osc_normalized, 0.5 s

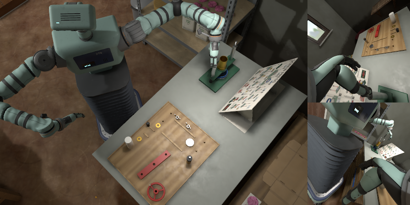R 311 -200 177, -27 0 -96, -25 97 7, 81, tips 13 -10 103, 18 89 104, 3 90 105. L 250 594 285, -1 2 -100, -97 24 1, 60, tips 12 -3 105, 18 -75 105, 3 -75 106. Base. Camera 976 129 1447, -44 8 -89, 28 96 -6

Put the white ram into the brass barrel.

[0.000, 0.000, 0.000, 0.000, 0.000, 0.000, -1.00, 0.000, 0.000, 0.000, 0.000, 0.000, 0.000, 0.000, 0.000, 0.000, 0.322, -0.625, -0.240, -0.007, 0.005, -0.387, -0.48, 0.000, 0.000, 0.000, 0.000, 0.000, 0.000, 0.000, 0.000, 0.000, 0.000, 0.000, 0.000]
